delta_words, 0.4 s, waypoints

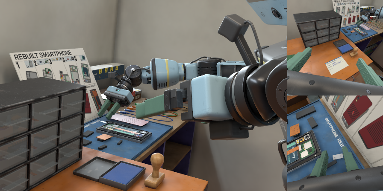R -111 379 1259, -46 69 -56, -77 1 64, 35. L 64 130 475, -51 42 75, 85 13 50, 110. Base. Camera 419, 2 22 97, 99 -10 0

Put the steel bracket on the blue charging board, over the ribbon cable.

R left 2 down 16 away 1 tipaway 0 L right 0 B500500500
